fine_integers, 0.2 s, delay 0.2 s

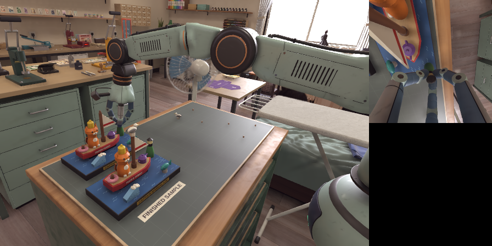R 729 122 83, 12 5 -99, 78 -62 6, 8, tips 0 -12 144, 10 7 145, -7 10 144. Base. Camera 145 551 433, 51 -74 -44, -80 -60 6
72878,12160,8348,28180,13621,2098,821,0,-1205,14424,996,727,14472,-690,973,14408,0,0,0

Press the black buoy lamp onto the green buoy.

72798,12159,8378,28181,13621,2118,3637,0,1874,12218,-2603,-1481,10971,2625,-1459,10903,-11,8,-1
